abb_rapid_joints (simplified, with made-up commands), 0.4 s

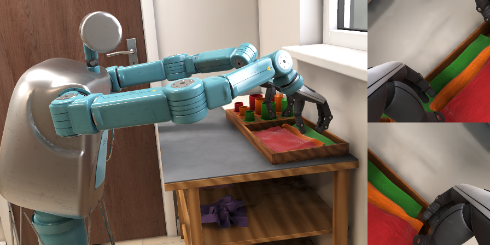R joints 117 22 -83 53 70 -67 30, 800 -184 81, 1 0 -100, 100 7 1, 30, tips 15 25 124, 21 69 125, 4 69 125. L joints 118 -2 -84 46 61 -75 55, 765 3 79, 0 -1 -100, -100 -7 0, 29, tips 15 -25 125, 21 -69 126, 4 -69 125. Torso joints 69. Base. Camera 395 -1242 442, 4 96 -28, 99 -7 -9
T_ROB_R: MoveAbsJ [117.4,21.7,-83.2,53.2,70.5,-66.5,29.8], v10, fine, tool0;
T_ROB_R: g_MoveTo 29.7;
T_ROB_R: Set_thumb [15.4,24.7,124.2];
T_ROB_R: Set_index [20.8,69.2,125.1];
T_ROB_R: Set_middle [4.1,69.5,125.1];
T_ROB_L: MoveAbsJ [118.5,-2.5,-84.3,45.8,61.0,-75.2,54.6], v10, fine, tool0;
T_ROB_L: g_MoveTo 28.7;
T_ROB_L: Set_thumb [15.4,-25.2,124.7];
T_ROB_L: Set_index [21.3,-68.8,125.5];
T_ROB_L: Set_middle [3.8,-69.0,125.2];
Set_torso [69.3];
Set_base [0.0,0.0,0.0];

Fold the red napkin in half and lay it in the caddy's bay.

T_ROB_R: MoveAbsJ [119.3,33.0,-82.5,75.9,69.0,-73.3,40.4], v300, fine, tool0;
T_ROB_R: g_MoveTo 78.9;
T_ROB_R: Set_thumb [15.4,-2.5,124.3];
T_ROB_R: Set_index [20.8,96.2,125.2];
T_ROB_R: Set_middle [4.1,95.9,125.2];
T_ROB_L: MoveAbsJ [121.5,5.3,-85.1,67.1,61.9,-83.7,66.3], v300, fine, tool0;
T_ROB_L: g_MoveTo 75.9;
T_ROB_L: Set_thumb [15.4,0.8,124.8];
T_ROB_L: Set_index [21.3,-94.3,125.7];
T_ROB_L: Set_middle [3.8,-94.6,125.3];
